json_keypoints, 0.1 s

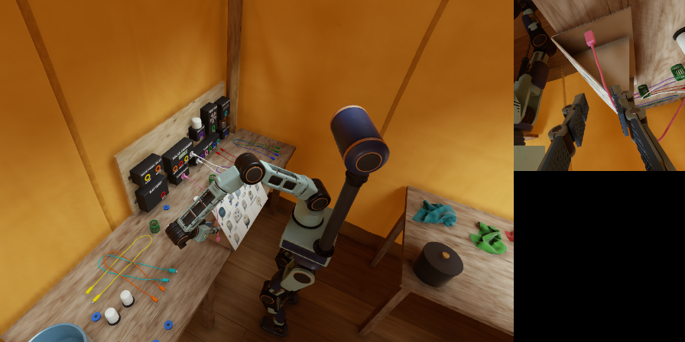R 407 221 214, -8 -72 -69, 99 -11 0, 35. Base. Camera -7 881 1271, 25 -70 -67, -91 -41 9
{"arm": {"points": [416.6, 307.2, 296.6, 379.7, 223.6, 214.0, 434.4, 217.5, 214.1]}, "base": [0.0, 0.0, 0.000]}

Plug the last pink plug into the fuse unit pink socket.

{"arm": {"points": [411.1, 311.8, 234.6, 379.6, 221.8, 156.7, 434.5, 219.3, 156.7]}}
